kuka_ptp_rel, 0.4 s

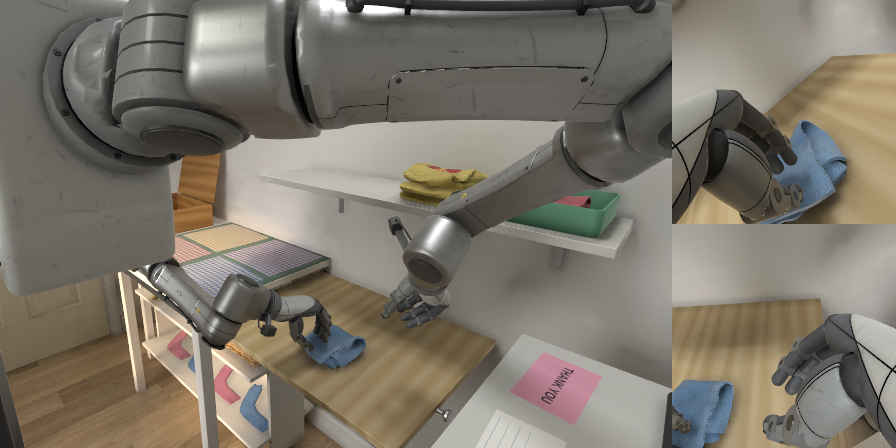R joints 72 74 -102 121 -149 28 -52, 493 -199 930, -8 62 -78, 95 -20 -25, 30, tips 15 28 134, 25 74 135, 6 74 135, -11 74 131. L joints 23 26 -85 103 -34 -73 92, 467 -4 786, 34 -6 -94, -93 17 -34, 19, tips 16 -34 134, 25 -69 135, 6 -69 135, -12 -71 131. Torso joints 817. Base. Camera -69 -563 1299, 70 66 -29, 69 -72 2

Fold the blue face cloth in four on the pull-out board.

R: PTP_REL {A1 0.06, A2 0.06, A3 -0.02, A4 0.04, A5 0.05, A6 -0.02, A7 -0.03}
R: GRIP(29.5)
L: PTP_REL {A1 -0.30, A2 -2.02, A3 -1.38, A4 -5.99, A5 -2.04, A6 2.33, A7 3.84}
L: GRIP(22.3)
